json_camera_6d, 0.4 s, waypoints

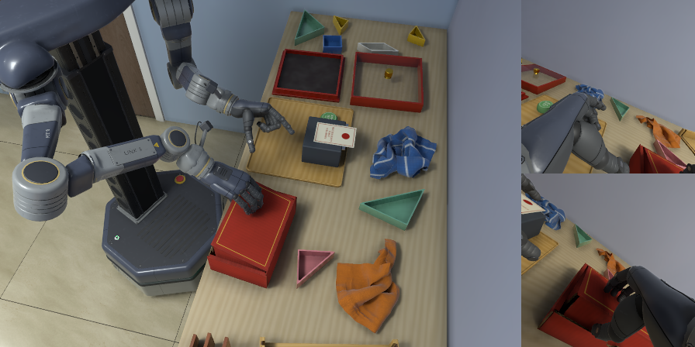R -37 66 1138, 29 65 70, 89 8 -45, 56, tips 15 7 125, 21 77 125, 4 79 125, -13 73 122, -27 74 110. L 29 -90 1191, 42 90 -10, -91 42 -4, 69, tips 15 10 123, 15 -103 124, 6 -44 74, -10 -40 66, -21 -39 60. Base. Camera 1863, -3 -59 -81
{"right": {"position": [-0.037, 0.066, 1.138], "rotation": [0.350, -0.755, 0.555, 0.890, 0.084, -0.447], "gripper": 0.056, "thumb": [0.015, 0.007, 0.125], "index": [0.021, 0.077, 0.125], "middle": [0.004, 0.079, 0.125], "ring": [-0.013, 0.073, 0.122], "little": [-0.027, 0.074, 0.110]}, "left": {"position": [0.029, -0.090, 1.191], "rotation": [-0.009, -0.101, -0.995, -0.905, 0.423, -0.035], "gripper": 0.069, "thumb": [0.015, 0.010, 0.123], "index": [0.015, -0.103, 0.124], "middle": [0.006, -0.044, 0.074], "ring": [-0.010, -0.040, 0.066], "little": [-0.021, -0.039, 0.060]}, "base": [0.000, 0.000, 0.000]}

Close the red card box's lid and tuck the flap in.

{"right": {"position": [-0.047, 0.072, 1.154], "rotation": [0.350, -0.758, 0.550, 0.935, 0.251, -0.249], "gripper": 0.059, "thumb": [0.015, 0.005, 0.125], "index": [0.021, 0.078, 0.125], "middle": [0.004, 0.079, 0.124], "ring": [-0.013, 0.076, 0.122], "little": [-0.027, 0.076, 0.110]}, "left": {"position": [0.095, -0.040, 1.157], "rotation": [0.040, 0.116, -0.992, -0.973, 0.230, -0.013], "gripper": 0.035, "thumb": [0.015, -0.014, 0.125], "index": [0.015, -0.077, 0.125], "middle": [0.006, -0.044, 0.074], "ring": [-0.010, -0.040, 0.066], "little": [-0.021, -0.039, 0.060]}, "base": [0.000, 0.000, 0.000]}
